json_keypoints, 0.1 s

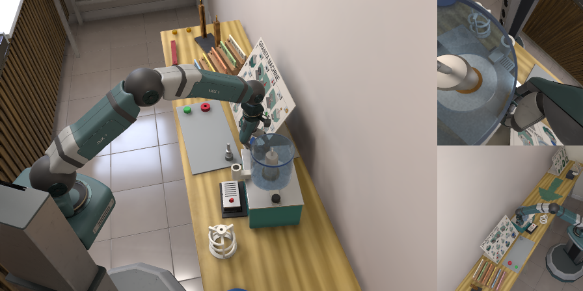R 501 -465 958, 25 -55 -80, -32 73 -61, 13, tips 15 31 124, 24 59 125, 7 60 126. Base. Camera -386 -654 1954, 63 25 -74, 31 -95 -6
{"arm": {"points": [471.6, -398.9, 1053.7, 506.6, -477.3, 968.3, 495.8, -453.0, 948.1], "thumb": [15.3, 31.3, 124.2], "index": [23.9, 59.3, 125.4], "middle": [7.0, 60.2, 125.9]}, "base": [0.0, 0.0, 0.000]}

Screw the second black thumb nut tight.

{"arm": {"points": [509.9, -393.2, 1052.6, 505.6, -477.8, 966.3, 506.9, -453.5, 947.8], "thumb": [15.2, 32.0, 123.6], "index": [23.9, 56.4, 124.9], "middle": [6.3, 59.1, 124.6]}}
